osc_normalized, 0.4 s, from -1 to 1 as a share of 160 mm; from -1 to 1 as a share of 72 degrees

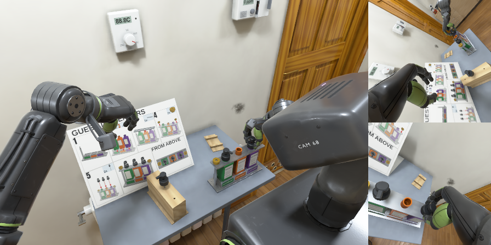R 403 -236 1048, 0 1 -100, 99 -17 0, 23, tips 14 28 124, 23 66 126, 6 65 124, -10 43 56, -22 42 51. L 442 222 1269, 43 1 -90, -30 94 -14, 31, tips 15 -24 124, 24 -70 125, 6 -70 125, -10 -40 66, -21 -39 60. Base. Camera -63 295 1625, 73 -37 -58, -48 -87 -4

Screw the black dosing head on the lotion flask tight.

[0.001, 0.004, 0.000, -0.002, -0.001, -0.275, 0.83, 0.000, 0.000, 0.000, 0.000, 0.000, 0.000, 0.000, 0.000, 0.000, 0.000, 0.000, 0.000, 0.000, 0.000, 0.000, 0.000, 0.000, 0.000, 0.000, 0.000, 0.000, 0.34, 0.000, 0.000, 0.000, 0.000, 0.000, 0.000, 0.000, 0.000, 0.000, 0.000, 0.000, 0.000, 0.000, 0.000, 0.000, 0.000, 0.000, 0.000]
